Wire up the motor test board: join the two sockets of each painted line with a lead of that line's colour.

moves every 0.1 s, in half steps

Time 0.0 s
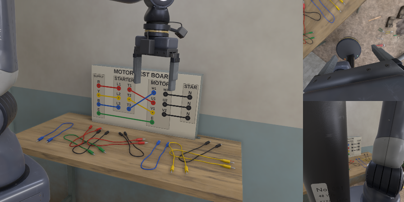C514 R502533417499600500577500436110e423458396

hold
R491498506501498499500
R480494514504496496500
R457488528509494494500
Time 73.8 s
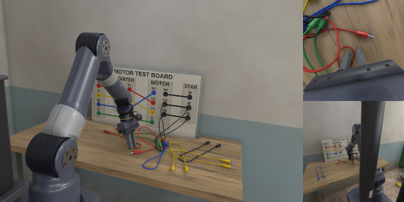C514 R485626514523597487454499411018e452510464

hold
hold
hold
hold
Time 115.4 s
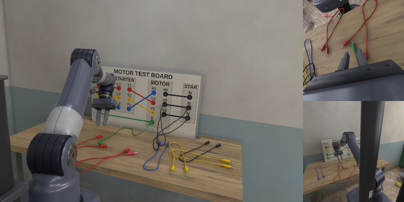C514 R445606530496586448406514531028e441525482

hold
hold
R502512487501504504500
R502528476504508510500
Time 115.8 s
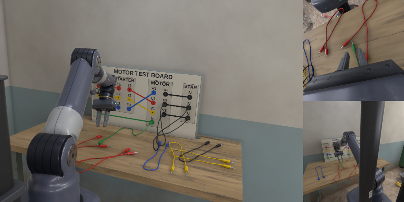C514 R445608529493586449406512533028e441524482

R503546466506510514500
R502560462505512517500
R502560470506510514500
R503550483
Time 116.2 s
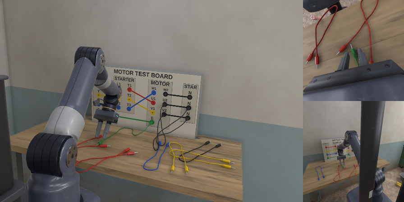C514 R445621522480586453408501540028e445523480

R501536493501502501500
R500524497
hold
hold
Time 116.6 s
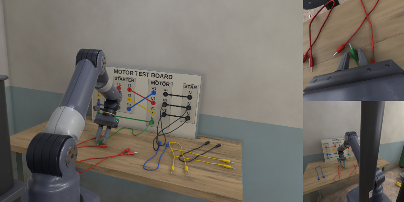C514 R445625522480586454409501541028e446525481

hold
hold
R500498497501500501472
hold
R501500499500500500500
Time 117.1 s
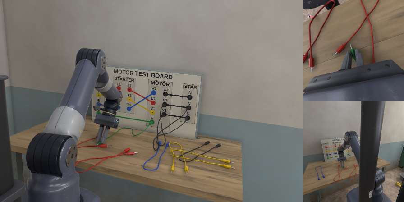C514 R445625522480586454409500541013e446524481

hold
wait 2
R500498497
R500490497
R500478500
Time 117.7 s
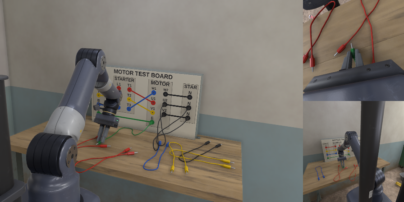C514 R445624522480586454409500541012e446524481

R499462501500502500500
R497454503500506500500
R493458507500516500500
R489468514500524500500
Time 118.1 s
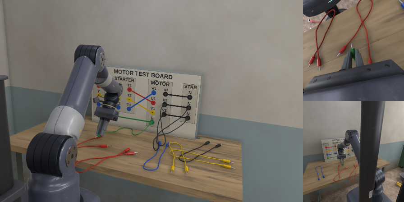C514 R444615524476586456412501548012e446521478

R486478520499532501500
R483486522500536500500
R481488524500538500500
R483488525501538501500
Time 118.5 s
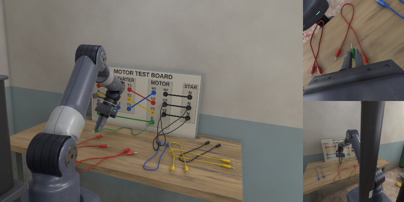C514 R440612529465586463429501570012e447521477

R483488525501538501500
R484488524500538500500
R484488524500538500500
R483488525501538501500
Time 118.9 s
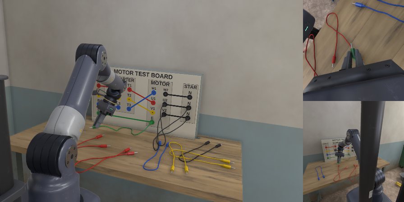C514 R437610535456586475452501588012e447520476

R483490525501538501500
R484490527500538500500
R486490525500536500500
R486488525501536499500
